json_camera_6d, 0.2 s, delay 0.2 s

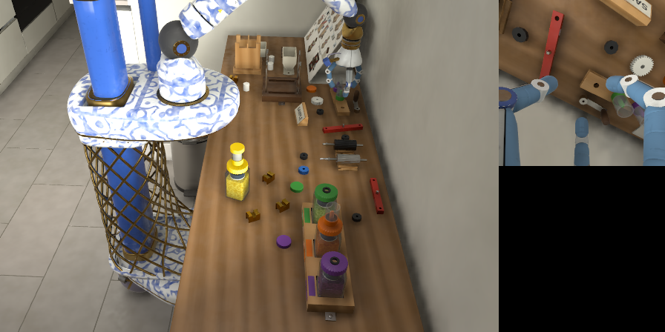R 321 -269 1621, -2 78 63, 0 -63 78, 65, tips 0 -40 146, 35 21 146, -35 20 146. Base. Camera 943, 1 -77 -63
{"arm": {"position": [0.321, -0.269, 1.621], "rotation": [-1.000, -0.013, -0.011, 0.000, -0.629, 0.777], "gripper": 0.065, "thumb": [0.000, -0.040, 0.146], "index": [0.035, 0.021, 0.146], "middle": [-0.035, 0.020, 0.146]}, "base": [0.000, 0.000, 0.000]}

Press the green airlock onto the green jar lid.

{"arm": {"position": [0.338, -0.312, 1.703], "rotation": [-1.000, 0.009, -0.023, -0.024, -0.636, 0.771], "gripper": 0.066, "thumb": [0.000, -0.040, 0.146], "index": [0.035, 0.021, 0.146], "middle": [-0.035, 0.020, 0.146]}, "base": [0.000, 0.000, 0.000]}
